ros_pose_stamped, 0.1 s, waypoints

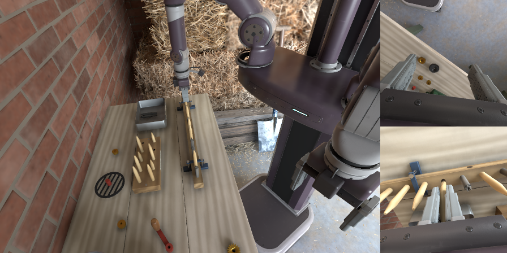R 214 -446 115, -1 1 -100, 46 89 1, 12. L 322 245 275, 0 0 -100, 0 100 0, 94. Base. Camera 624 291 684, -37 -65 -67, -83 56 -9
right_pose: {position: {x: 0.2145, y: -0.4464, z: 0.1155}, orientation: {x: -0.237, y: -0.972, z: -0.004, w: 0.004}}
right_gripper: {position: 0.0117}
left_pose: {position: {x: 0.3217, y: 0.2454, z: 0.2747}, orientation: {x: 0.000, y: 1.000, z: 0.000, w: 0.000}}
left_gripper: {position: 0.0940}
base: {forward: 0.0000, left: 0.0000, turn_left: 0.000}

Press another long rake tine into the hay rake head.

right_pose: {position: {x: 0.2134, y: -0.4471, z: 0.1009}, orientation: {x: -0.236, y: -0.972, z: -0.002, w: 0.009}}
right_gripper: {position: 0.0000}
left_pose: {position: {x: 0.3215, y: 0.2448, z: 0.2746}, orientation: {x: 0.000, y: 1.000, z: 0.000, w: 0.000}}
base: {forward: 0.0001, left: 0.0000, turn_left: 0.000}
